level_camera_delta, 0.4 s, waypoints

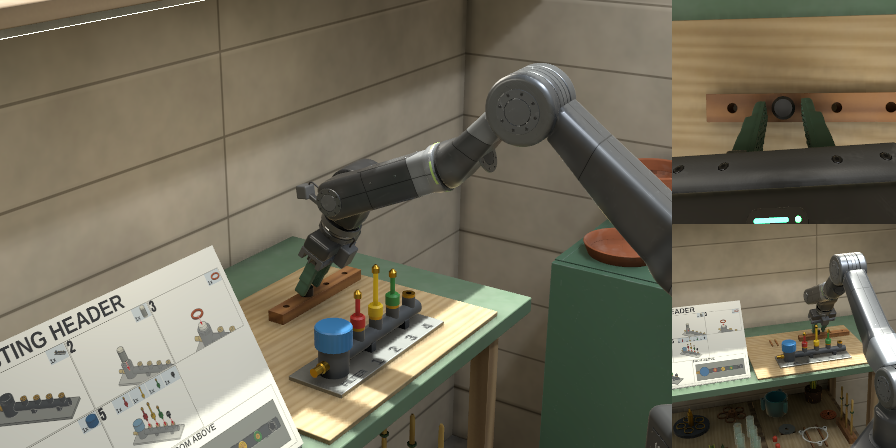R -54 744 1681, -39 89 24, 52 0 85, 34. Camera 796, 0 35 94, 100 1 0

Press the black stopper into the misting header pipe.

R498506501500500500500
